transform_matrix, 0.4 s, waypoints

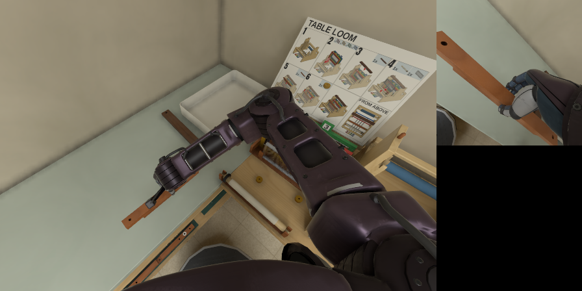R 370 108 902, -15 -10 -98, 80 57 -18, 24, tips 13 21 104, 21 57 105, 4 57 105, -9 36 47, -18 35 43. Base. Head -10 56. Camera 122 -13 1487, 55 -10 -83, -17 -99 0
matrix: -0.582 0.799 -0.151 0.370 0.813 0.573 -0.103 0.108 0.004 -0.183 -0.983 0.902; gripper: 0.024; thumb: 0.013 0.021 0.104; index: 0.021 0.057 0.105; middle: 0.004 0.057 0.105; ring: -0.009 0.036 0.047; little: -0.018 0.035 0.043
base: 0.000 0.000 0.000
head: -0.172 0.975

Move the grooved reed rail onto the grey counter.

matrix: -0.590 0.795 -0.139 0.371 0.808 0.581 -0.101 0.110 0.001 -0.172 -0.985 0.806; gripper: 0.009; thumb: 0.015 0.037 0.100; index: 0.020 0.048 0.103; middle: 0.004 0.049 0.103; ring: -0.009 0.035 0.047; little: -0.018 0.034 0.044
